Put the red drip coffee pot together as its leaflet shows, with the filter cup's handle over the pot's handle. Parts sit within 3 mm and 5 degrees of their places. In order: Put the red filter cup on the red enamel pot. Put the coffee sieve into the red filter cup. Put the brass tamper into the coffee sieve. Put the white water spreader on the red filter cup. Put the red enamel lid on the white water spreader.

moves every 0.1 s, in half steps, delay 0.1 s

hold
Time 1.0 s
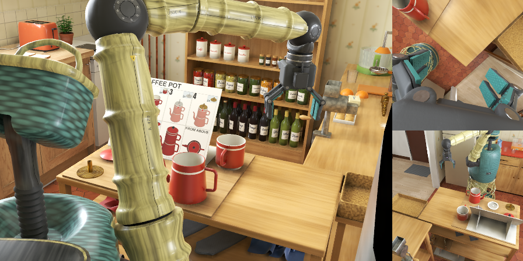C522 R566595516501600500600499501112e462526456

Re508494488
Re519484470
Re527478461
Re527480463
hold
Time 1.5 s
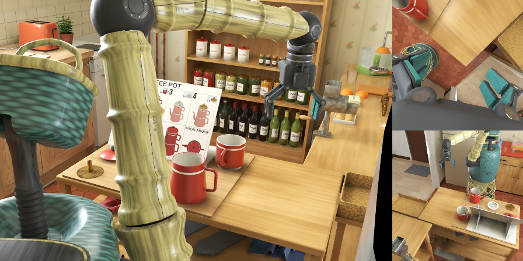C522 R566595516501600500600499501112e465523451

hold
hold
hold
hold
B502500495
B506500482
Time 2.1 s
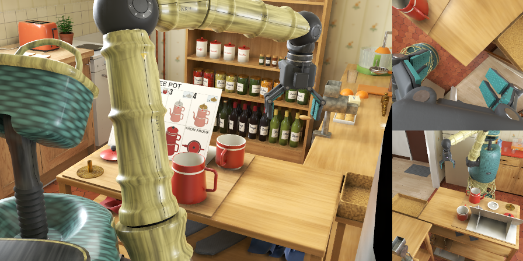C522 R566595516501600500600499501112e467522449

R500500500 B512500464
R502500498 B516499449
R502500498 B519499440
R502500496 B520499441
B518499447
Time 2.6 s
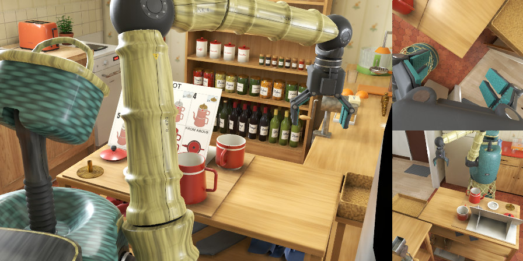C522 R583595502500600500599499486112e475522450

B513499460
R498498500 B507500478
hold
R494498504
hold
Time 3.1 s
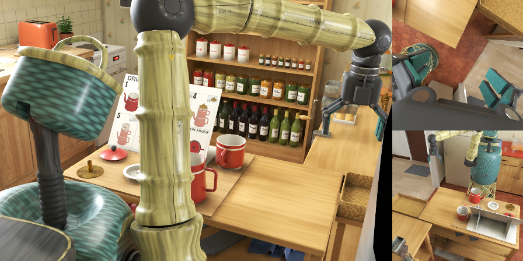C522 R596595488500600500597500474112e483522449

hold
hold
hold
R492506516500502500500
R485514534500504500500
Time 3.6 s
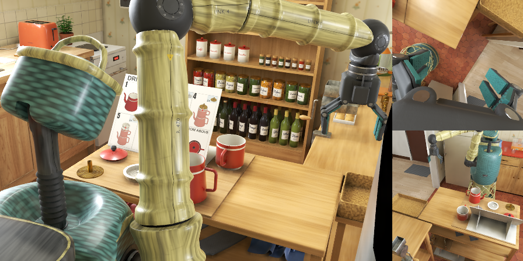C522 R595595489500600500597500474112e483522450

R475524555500504500500
R468530569500506500492
R462534581500508500500e487516534
R458536591500510500482e491512524
R458534593500510500500e502506514
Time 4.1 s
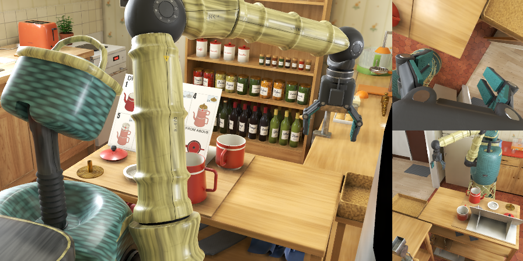C522 R587603507500600499595499468101e479525458

R458534595502508500483e506506514
R458532595502508500500e510506514
R456532595502508500483e512508518
R456530597502510500500e505514530
R456530597502510500484e513512526
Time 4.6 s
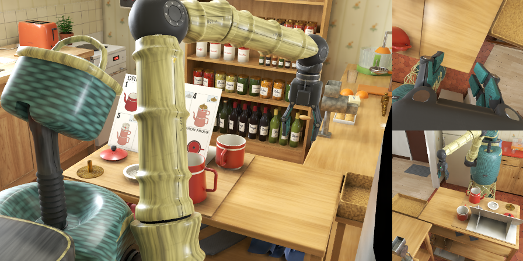C522 R576612533500600499592499460065e481528463

R456528599502508500500e513516532
R458526597502508502484e505524542
R458526597502510500500e517520536
R456528597502510500494e515522536
R458526595502508500500e509530546
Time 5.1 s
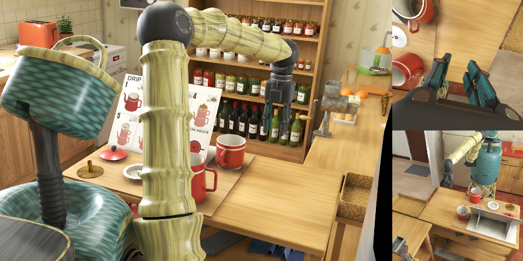C522 R564620559501600499588499452036e483534473

R456528597502508500500e521528542
R458530597502510500500e521532544
R462530593502510502500e525534545
R462534587502508500500e529532543
R466536579502506500500
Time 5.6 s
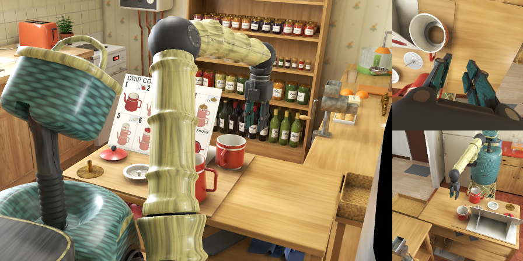C522 R553628585500600499584499445035e488542486

R473538559502504500500
R483540540502502500500
R492534520
R496524506
R498512500
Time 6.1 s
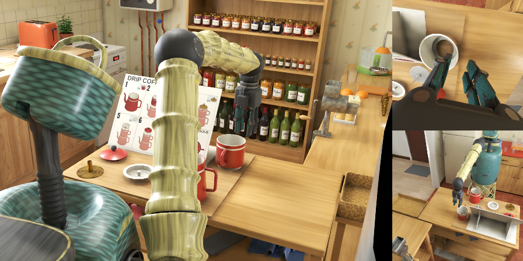C522 R548638597500600499582500443035e490550495

hold
hold
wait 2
R498516500
R496532502
R496542504
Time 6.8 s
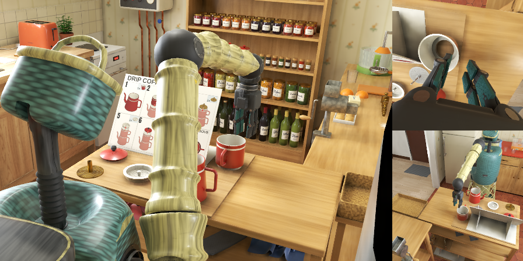C522 R547641597500600500582500443035e490551496

R498544504
R498544500e512508506
R498542500e524502501
R500536500
R500528500
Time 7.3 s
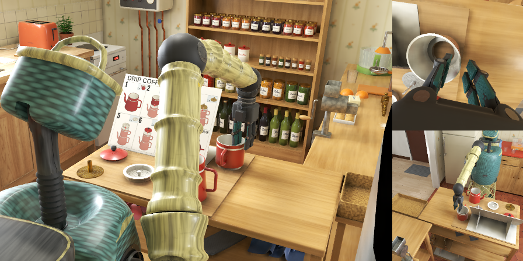C522 R547653598500600500582500443035e493553498

R498516500
hold
R500498498
R500500498500500500464
R498500500
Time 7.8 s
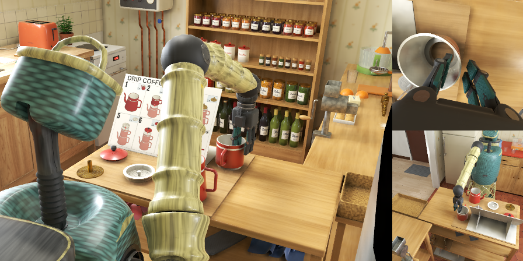C522 R547656598500600500582500443035e494554499

hold
hold
hold
hold
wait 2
R500480498
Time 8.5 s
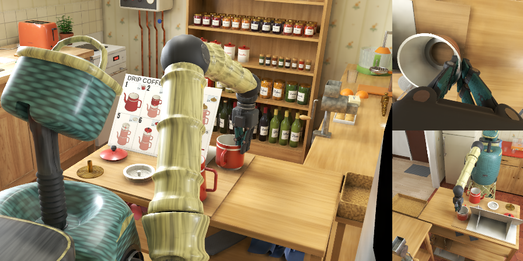C522 R547657598500600500582500443009e494554499

R500462496500498500500
R496446490500490500500
R494440482500478502500
R492440478502468502500
R489444474502464500500
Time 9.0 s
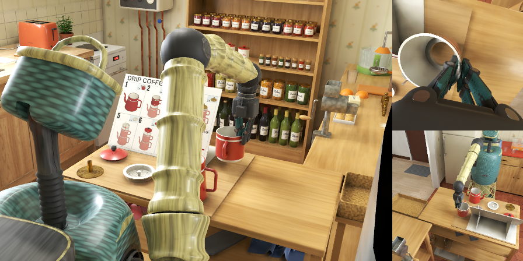C522 R546645595500600500588500453009e494550494

R485448472500464500500
R481448472500464500500
R479452472500462502500
R475454469500462502500
R473456467500464502500
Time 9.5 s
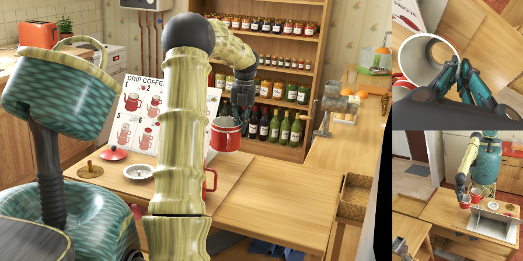C522 R541632587500600500599500487009e495539482

R469458467500464500500e495470456
R467460467498462500500e493472458
R463464467498462502500
R463466467500464502500
R461470465500462502500
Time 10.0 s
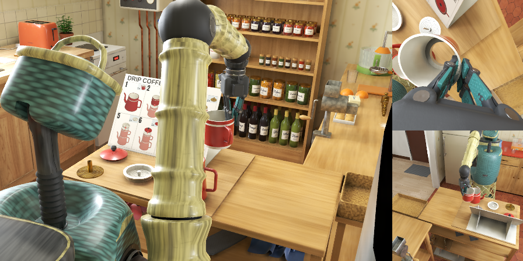C522 R532622578500600500598500522009e495531470

R457472467500462500500
R455474467500464500500
R455478467498464502500
R455480467498462502500
R453486467498462502500
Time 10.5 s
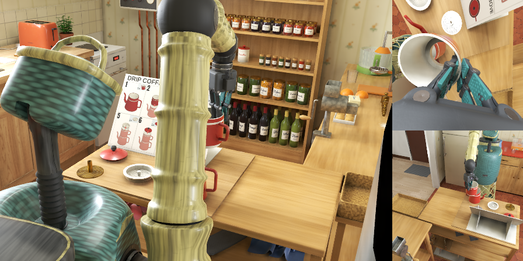C522 R521615569501600500584499555009e495525457

R451488469500464502500
R449496469500464502500
R451504471500464502500e501490472
R458516477498474500500e494494482
R466522483498486500500
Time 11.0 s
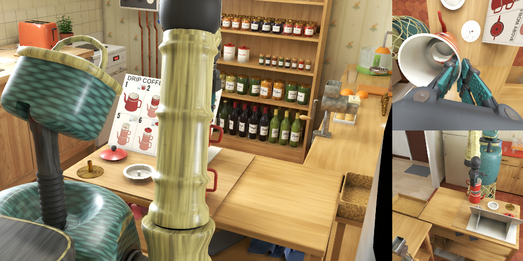C522 R508615561500600500560500580009e496521447

R482524490
R494522496
hold
R498504500
hold
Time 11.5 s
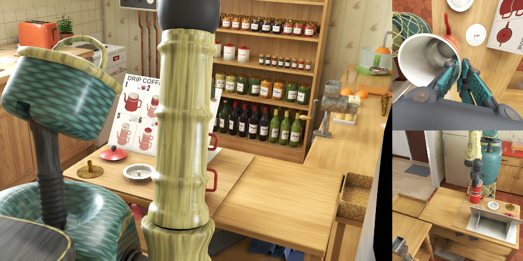C522 R504620559500600500557500582009e495520446

hold
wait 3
R502502500
R504508500
R504512498
R500514498
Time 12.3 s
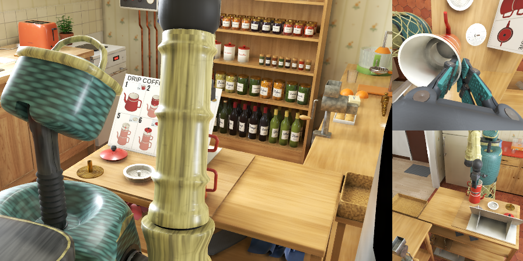C522 R505622559500600500558500582009e495521447

R498514500
R498516500
R500516500
R500512500
hold
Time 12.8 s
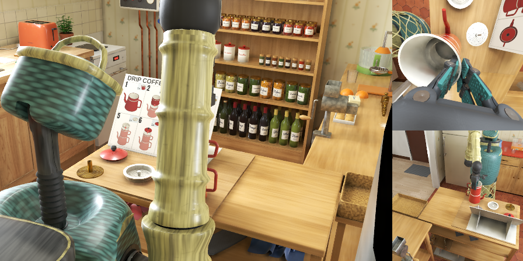C522 R505626559500600500558500582009e496521448

R500500500
R500500500
hold
R500500500500500500513
hold
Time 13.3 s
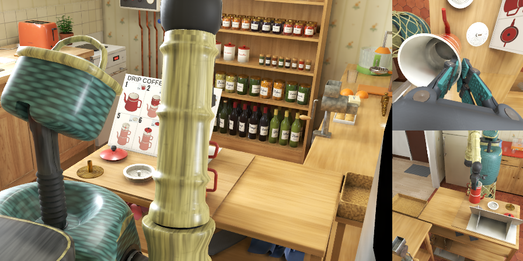C522 R505627559500600499558500582009e496521449

hold
hold
hold
hold
R500484500
R500468500
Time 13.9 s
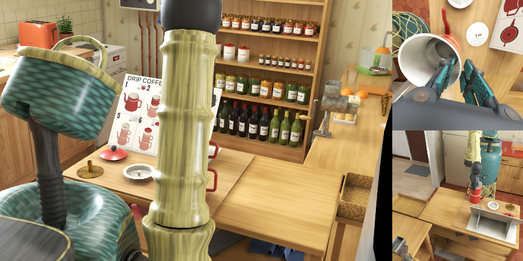C522 R505626559500600499558500582022e496521449

R500458502
R502458508
R506470522
R509486536500500500503e499510528
R507506554
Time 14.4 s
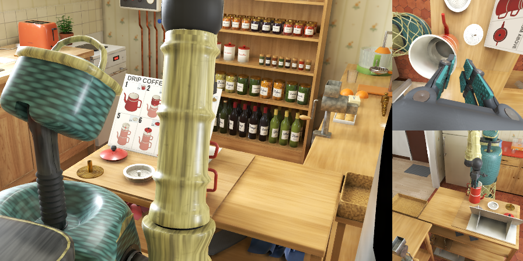C522 R506617563500600500558500582022e497521448

R497524566500500500507
R484544572
R473560567500500500505
R461572557
R457580547
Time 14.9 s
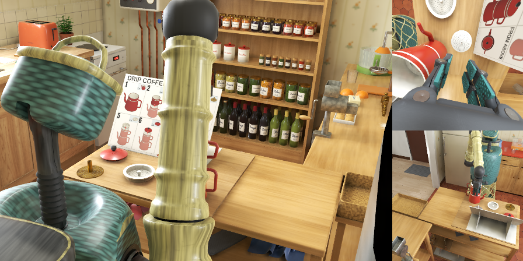C522 R502627580500600499557501582034e496528465

R459584535
R463586523e473528543
R476574511
R486560504
R494540502502500500500
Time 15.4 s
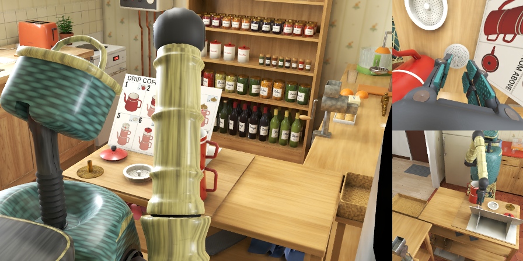C522 R493649587500600499557501582034e491537479

R498526500
R498512498
hold
hold
hold
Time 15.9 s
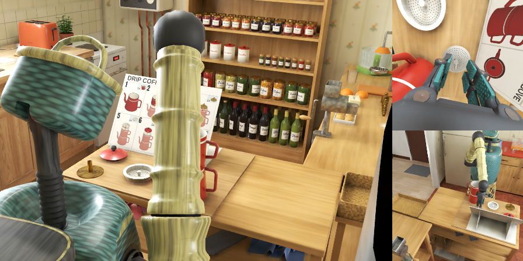C522 R493654587500600499557500582034e490539481

R498512500
R498524500
R498534500
R500534498
R500530498
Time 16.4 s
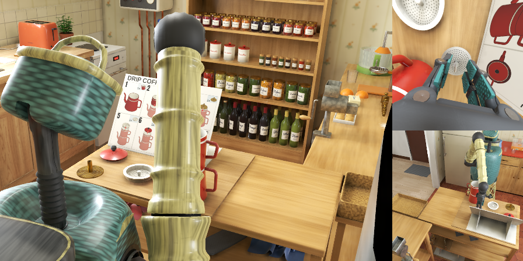C522 R493659587500600499557501582034e491540483

R500522500
R500512500
hold
hold
R498500500500500500466
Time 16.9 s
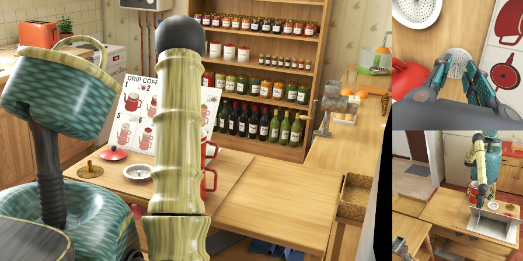C522 R493663587500600499557500582034e491541485

hold
hold
hold
hold
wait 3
R500480500
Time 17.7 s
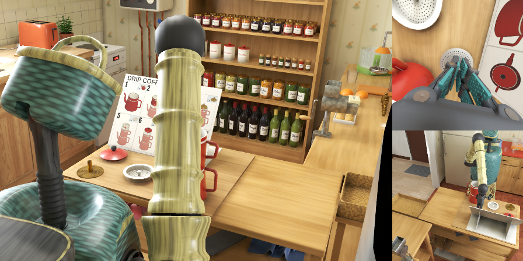C522 R493664587500600499557501582005e491541485

R500458500
R500432498
R498416498
R498400500e491474464
R496392498
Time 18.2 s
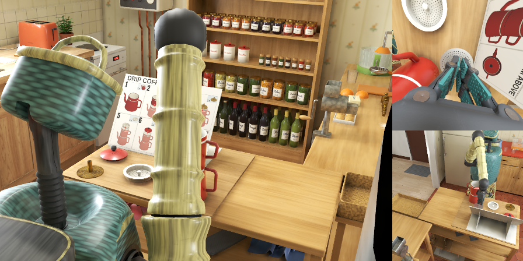C522 R493648587500600500557500582005e491537479

R494388498
R492390496
R490392494
R488396490
R488412482
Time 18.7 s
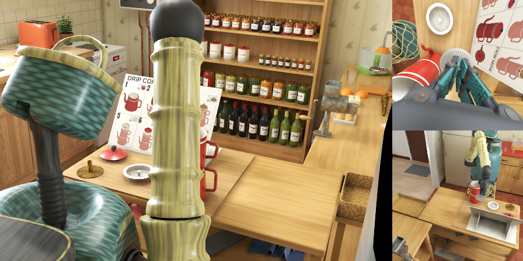C522 R491618586500600500557500582005e489531470

R491430472e487480462
R493450454e487476450
R497464436
R510474414
R518482402
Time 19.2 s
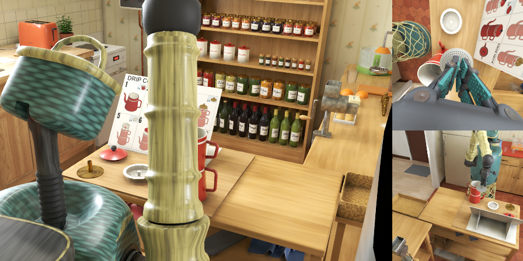C522 R489602573500600500557500582005e487524457

R522490408
R522496424e530478431
R517508446e563488451
R515518462e581496470
R510522480e554500487
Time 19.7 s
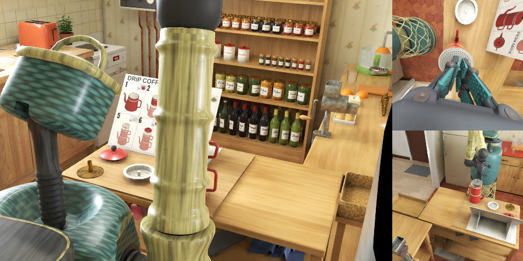C522 R494602553500600500558500582005e495517436

R502522494e522500500
R496512500
R498504500
hold
hold
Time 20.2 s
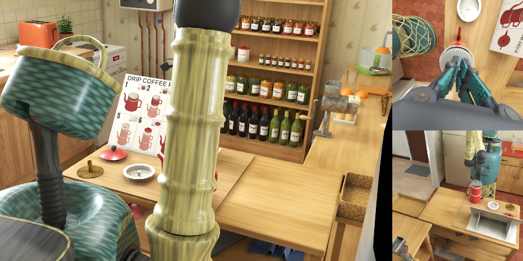C522 R495605551500600499557500582005e502517435

hold
hold
R500500500
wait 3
R498506500
R498516500
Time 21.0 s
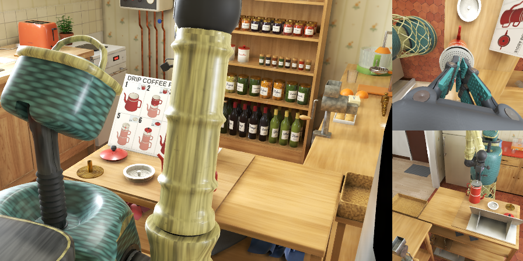C522 R495605551500600499558500582005e503517435

R498530500
R500540502
R500548502
R500552500
R500552498
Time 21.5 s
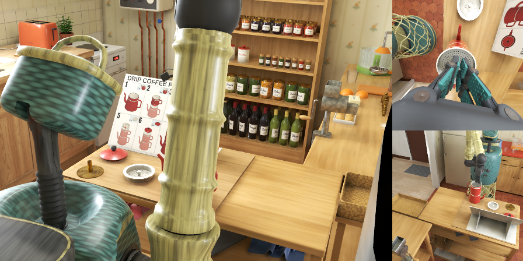C522 R495615552500600499557501582005e503518438

R500552500
R500546502
R498538500
R498526498
R500518498
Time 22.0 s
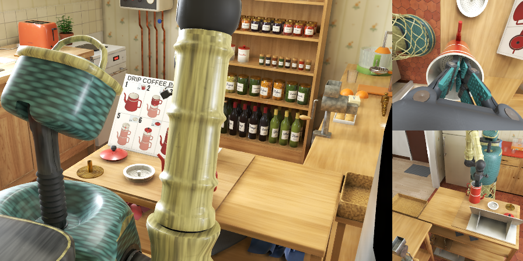C522 R495628552500600499558501582005e503519442

hold
R500502500
hold
hold
R498502500500500500510
hold
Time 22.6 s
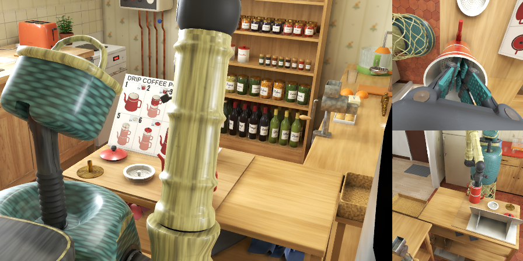C522 R495630551500600499558500582005e503520443

hold
hold
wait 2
R500482500
R500464500
R500450500
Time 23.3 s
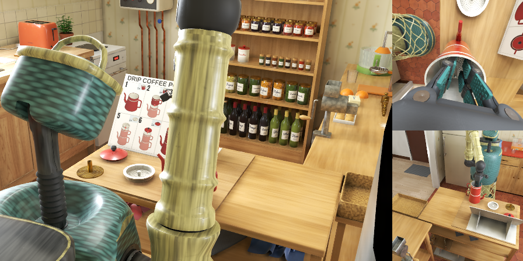C522 R495628552500600499558500582016e503520443

R496448502
R482456510
R466470515e472500505
R443488527
R423500534500500500505
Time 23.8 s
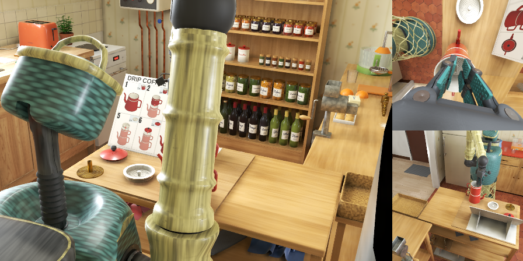C522 R490617554500600499558500582016e501519440

R413510540
R409518542500500500508
R405526542
R403530540502500500505
R405534538e475524551
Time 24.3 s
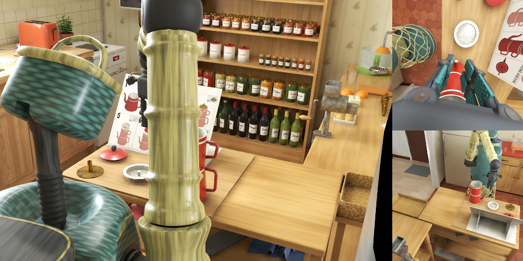C522 R466621565501600499557500582028e487522452

R407536536502500502506e495528558
R411540536500500502500e503530564
R411542534500500500504e501534564
R409544532e501538568
R411548532e487540564
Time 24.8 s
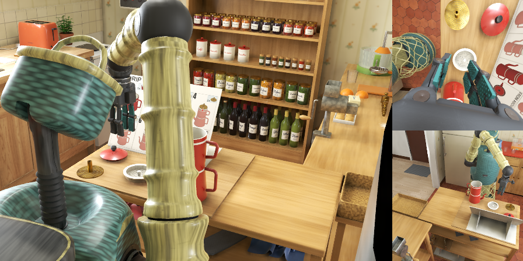C522 R441632574501600499557500582040e483530468

R415554530502500502500e485544564
R415558528e475546557
R423562526e477548558
R431564523e487548558
R452562515e505546556
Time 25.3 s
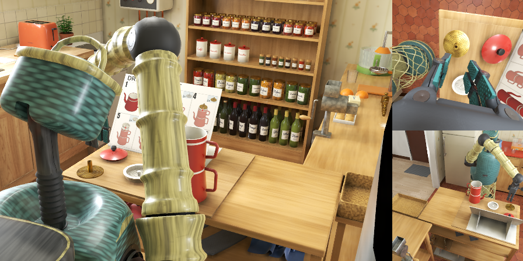C522 R418647582501600499557500582040e477543485

R472554509e511536542
R488540504e505522524
R494526500
R498512500
hold
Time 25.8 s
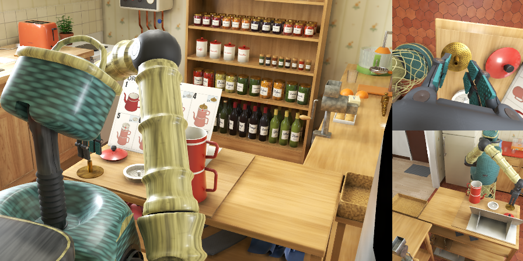C522 R412659584500600500557500582040e477551495

hold
hold
R498514496
R498528494
R498538496
